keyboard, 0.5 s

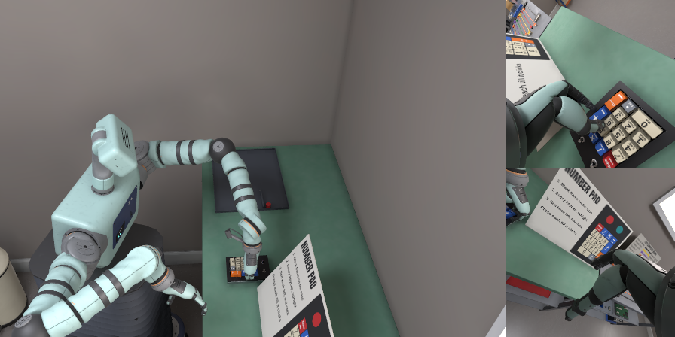R -150 1107 750, 0 100 0, 98 0 -21, 81, tips 13 -10 103, 18 89 104, 3 90 105. L 19 1293 1011, -3 93 36, -9 -36 93, 13, tips 13 -20 105, 13 -53 106, 6 -37 58. Camera 1331, 2 63 77, 100 -3 0

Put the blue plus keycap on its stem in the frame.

L> a1 r2 w3 x1 thumb 0 -5 0 middle -1 0 3
